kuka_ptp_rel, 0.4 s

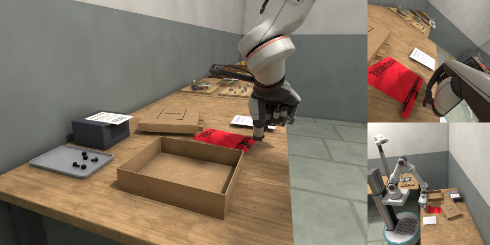R joints -11 25 131 -75 59 133, 473 -77 28, 1 -8 -100, 4 -100 8, 0, tips 25 56 154, 27 76 157, 9 64 89, -14 61 80, -31 60 72. Torso joints 500. Base. Camera 303 551 283, 54 -78 -33, -82 -57 1

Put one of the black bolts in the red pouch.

PTP_REL {A1 0.22, A2 0.92, A3 -0.36, A4 -0.41, A5 -0.43, A6 0.67}
